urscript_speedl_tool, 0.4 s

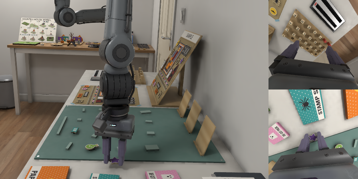R -37 385 636, 0 100 0, -99 0 17, 29. L -60 222 1648, 0 100 0, -53 0 85, 94. Base. Camera 1214, 1 29 96, 100 -4 0

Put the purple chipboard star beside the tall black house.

speedl(in_tool([0.001, 0.000, -0.024, 0.00, 0.00, 0.00]), a=5) # right
rq_move(188) # right
speedl(in_tool([0.000, 0.000, 0.000, 0.00, 0.00, 0.00]), a=5) # left
rq_move(0) # left
set_base([0.000, 0.000, 0.000])
